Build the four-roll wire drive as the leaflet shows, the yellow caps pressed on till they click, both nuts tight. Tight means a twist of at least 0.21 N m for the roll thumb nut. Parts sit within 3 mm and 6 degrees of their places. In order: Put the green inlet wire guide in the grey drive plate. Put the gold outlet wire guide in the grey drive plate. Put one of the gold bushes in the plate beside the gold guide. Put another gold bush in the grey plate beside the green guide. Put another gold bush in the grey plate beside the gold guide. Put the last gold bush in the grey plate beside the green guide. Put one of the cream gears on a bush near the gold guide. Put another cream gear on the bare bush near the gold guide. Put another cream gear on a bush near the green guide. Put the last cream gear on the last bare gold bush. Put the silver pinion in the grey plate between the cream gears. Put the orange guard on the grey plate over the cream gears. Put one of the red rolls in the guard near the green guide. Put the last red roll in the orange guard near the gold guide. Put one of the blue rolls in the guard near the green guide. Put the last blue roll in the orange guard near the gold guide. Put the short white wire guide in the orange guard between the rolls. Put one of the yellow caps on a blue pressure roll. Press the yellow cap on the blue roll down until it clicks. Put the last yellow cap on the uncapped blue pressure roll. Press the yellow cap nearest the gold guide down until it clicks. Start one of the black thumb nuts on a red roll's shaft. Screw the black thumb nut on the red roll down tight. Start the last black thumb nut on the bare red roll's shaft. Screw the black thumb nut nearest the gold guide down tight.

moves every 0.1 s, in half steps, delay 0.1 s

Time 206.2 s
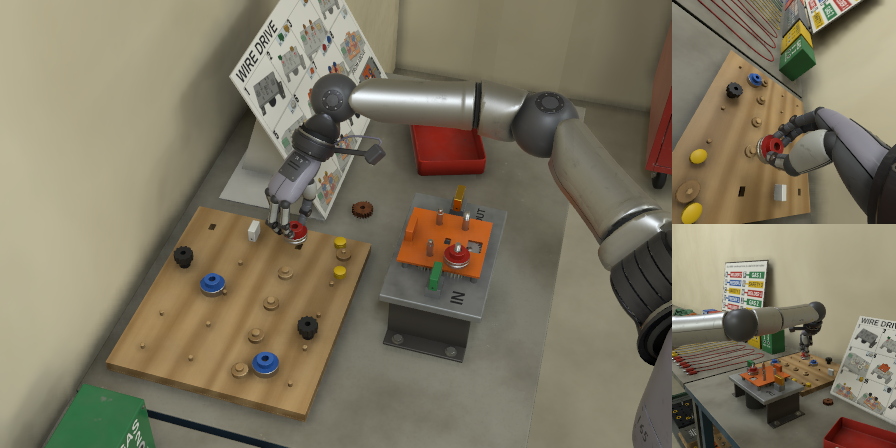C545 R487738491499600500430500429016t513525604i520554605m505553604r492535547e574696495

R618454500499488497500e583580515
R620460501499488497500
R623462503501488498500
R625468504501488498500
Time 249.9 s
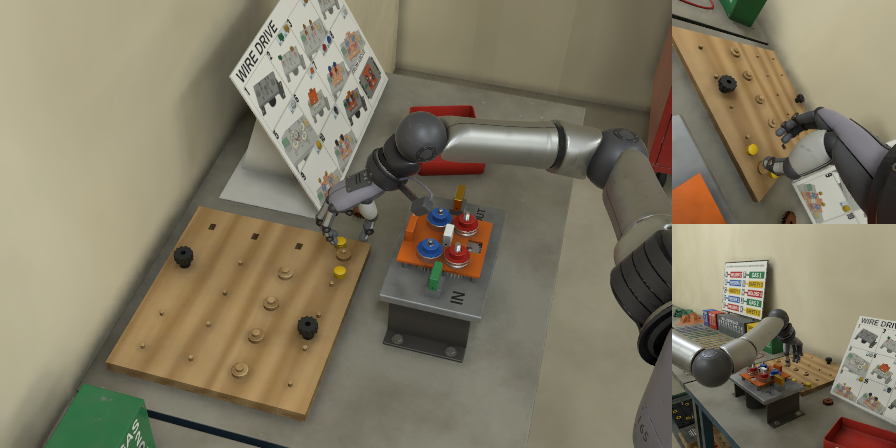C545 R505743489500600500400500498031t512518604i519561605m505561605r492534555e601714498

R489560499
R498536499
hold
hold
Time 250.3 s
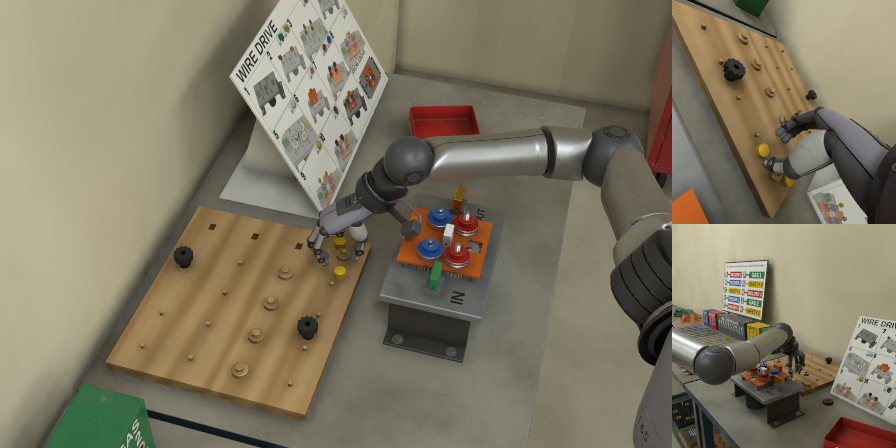C545 R502755490500600500400500495031t512518604i519561605m505561605r492534555e599713498

hold
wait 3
R499514497t501501500i500501500
R498528495t501506499i500499500m500498500r500500499
R498534495t500503500r500500501
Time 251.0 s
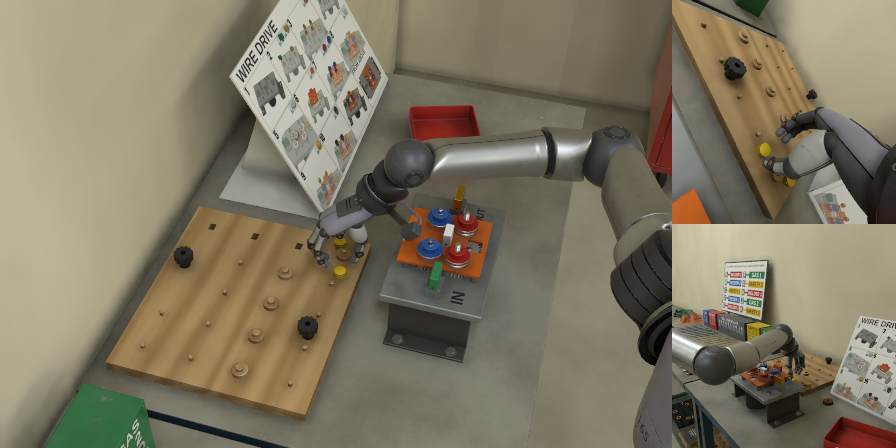C545 R502756490500600500400500495030t512518604i519561605m505561605r492534555e599713498

R499530497t500503500i500500501m500499500r499500500
R501518498t500507499i500497500m500497499r500500499
R501508498t500499500i500501500m500500501r500499500
Rt500505499i500497499m500497499r500500499
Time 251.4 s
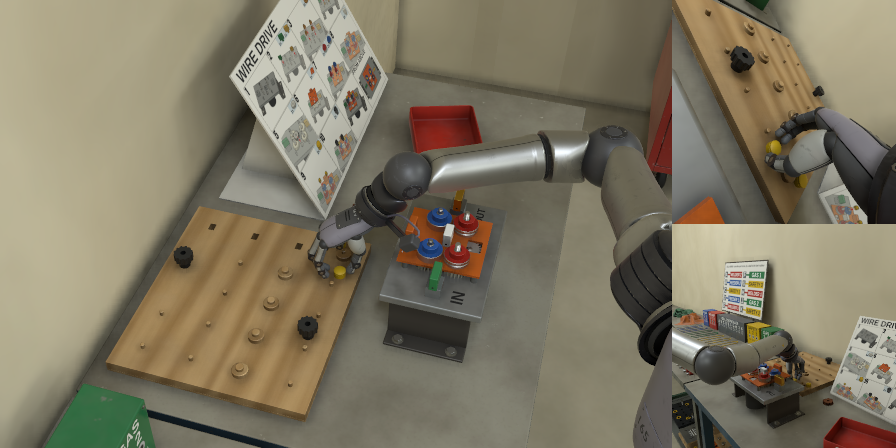C545 R502761489500600500400500495022t513524604i519560605m505558604r492534555e599713498

Rt500500501i500498501m500498501r500500501
Rt500502501i500491501m500496501
Rt500501501i500494501m500497501
Rt500503500i500494500m500495500
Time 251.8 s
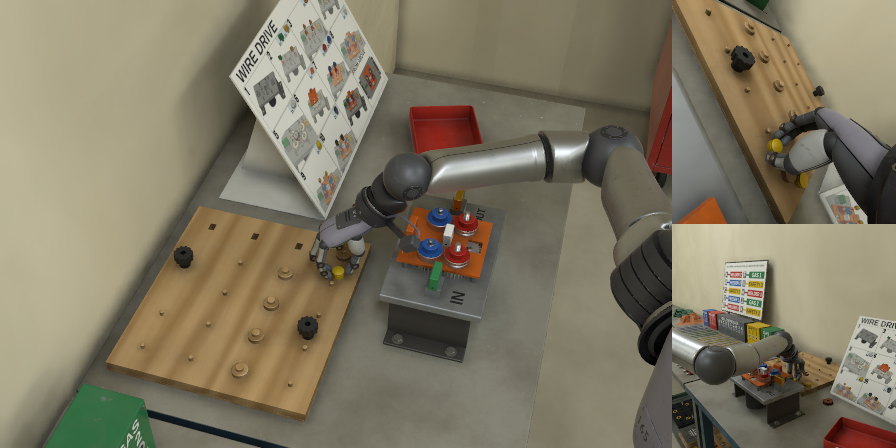C545 R502761489500600500400500495018t513525604i520555606m505555606r492534555e599713498

Rt500504499i500497499m500497499
Rt501509497i500495498m500496498r500500498
Rt501510497
Rt501510497i499494498m500496498r500500497
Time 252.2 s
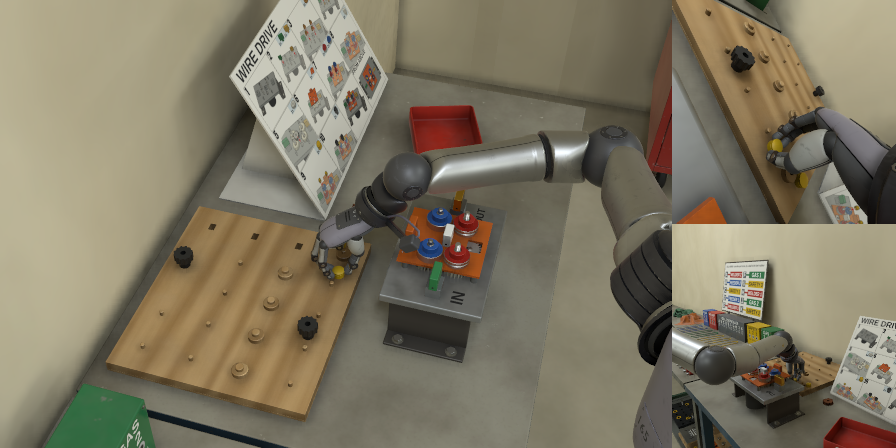C545 R502761489500600500400500495013t513527604i520552605m505552605r492534555e599713498

hold
Rr500500498
Rt501510497m500496499r500500498
Rr500500498
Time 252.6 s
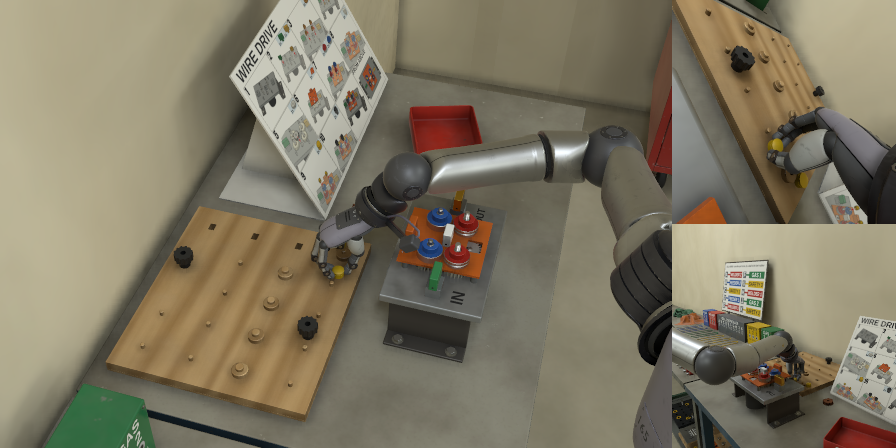C545 R502761489500600500400500495012t513527604i520552605m505552604r492534552e599713498

R499496497t501511497r500500498
R499478497i499493498r500500498
R501454498m500496498r500501498
R506424497500496500500m500495498r500501498
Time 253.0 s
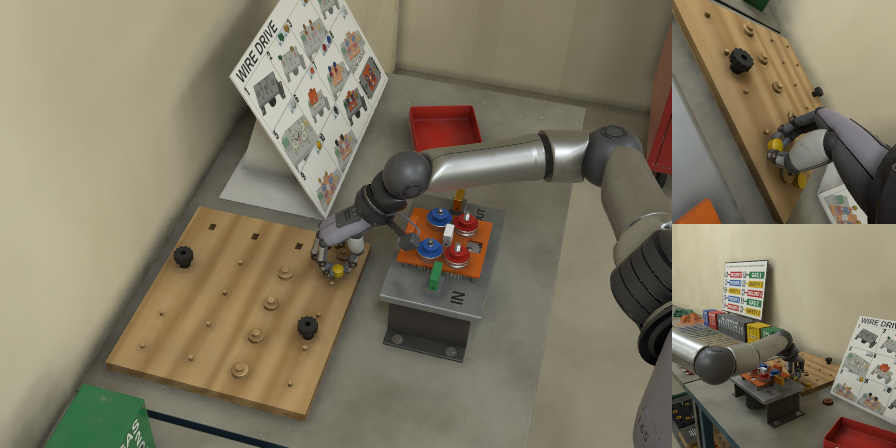C545 R501759489500600500400500495012t513528604i520552605m505552605r492534550e599713498

R514406494500492500500
R531396489500484500500t502512496r500501499
R547398484500476500500t502513496i498492498r500501499
R563412480501466498500e523524494
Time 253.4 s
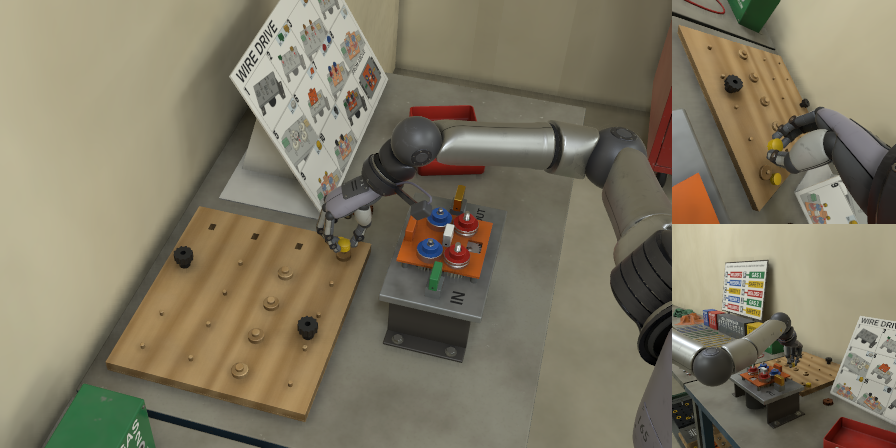C545 R505743488499600500401499489012t513528604i520552605m505551605r492535548e600714498

R571428477501462498500r500501499
R574446476501458498500i499492497
R576462477501458498500
R576474477501458498500
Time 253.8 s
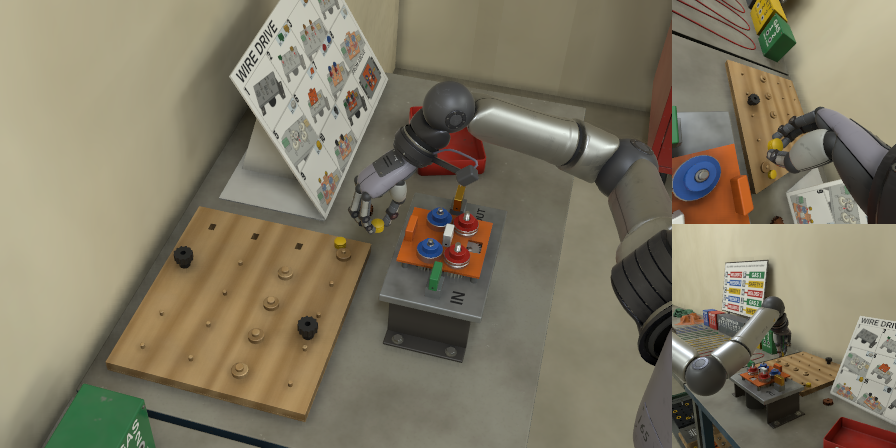C545 R517731485499600500406499467011t513528604i520552606m505552605r492536547e605718497

R574482476498460499500
R566488479498464499500
R556496480499470497500
R539508487501478498500
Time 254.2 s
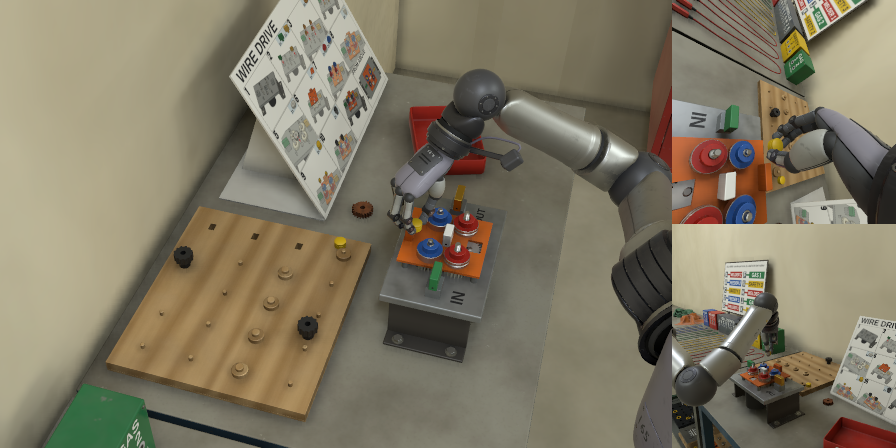C545 R530728481499600500416499445011t513528604i520552605m505551605r492536547e611722495

R523518492501486498500
R509516496
hold
hold
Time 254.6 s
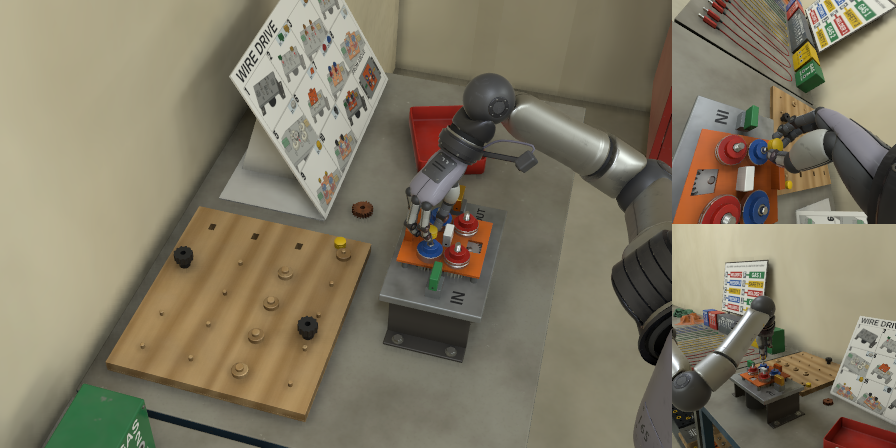C545 R534730480500600500421500439011t513528604i520552605m505551605r492536547e614725494

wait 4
R501502498
R501506498503500499500
R503510499505500498500
R501510498
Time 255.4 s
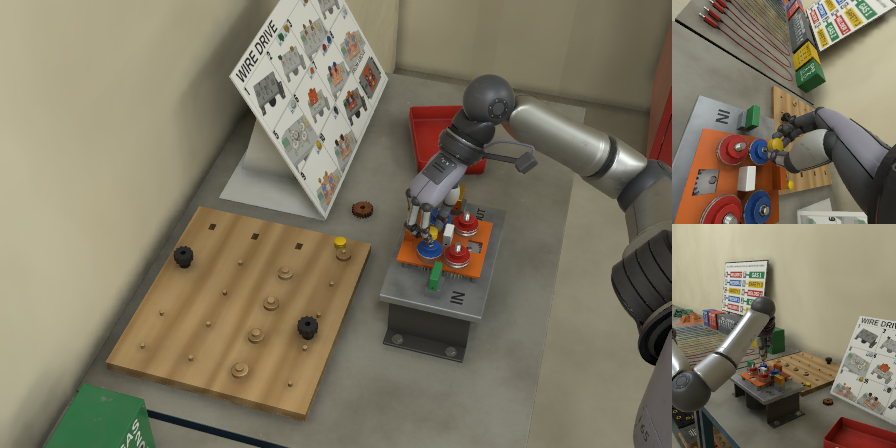C545 R534731480500600501421501439011t513528604i520552605m505551605r492536547e614725494

R501510498
R500508500
R500506500
R499504497
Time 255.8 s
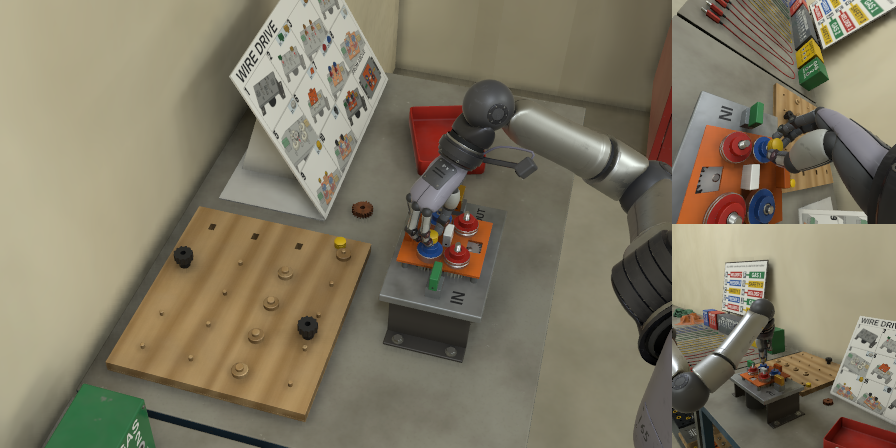C545 R535733480501600503421502439011t513528604i520552605m505551605r492536547e615725493

R499502497
hold
hold
R499502497
